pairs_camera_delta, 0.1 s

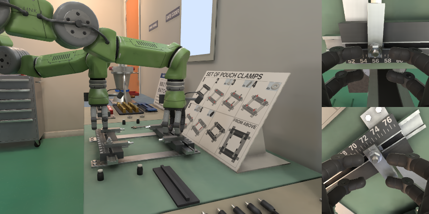R 46 92 722, -1 98 18, -26 17 -95, 28, tips 19 -21 131, 18 22 131, -18 22 131, -18 -22 131. L -224 79 786, -1 98 18, 29 17 -94, 32, tips 18 24 131, 18 -24 130, -18 -24 130, -18 24 130. Base. Camera 273, 1 -98 -18

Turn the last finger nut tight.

R: position x=+0 y=+0 z=+0 grip=-3 thumb thumb_x=+0 thumb_y=+3 thumb_z=-1 index index_x=+0 index_y=-5 index_z=-2 middle middle_x=+0 middle_y=-5 middle_z=-2 ring ring_x=+0 ring_y=+4 ring_z=-2 | L: position x=+0 y=+0 z=+0 grip=+1 thumb thumb_x=+0 thumb_y=+0 thumb_z=+0 index index_x=+0 index_y=+0 index_z=+0 middle middle_x=+0 middle_y=+1 middle_z=+0 ring ring_x=+0 ring_y=+0 ring_z=+0 | base forward=+0 left=+0 turn_left=+0.0
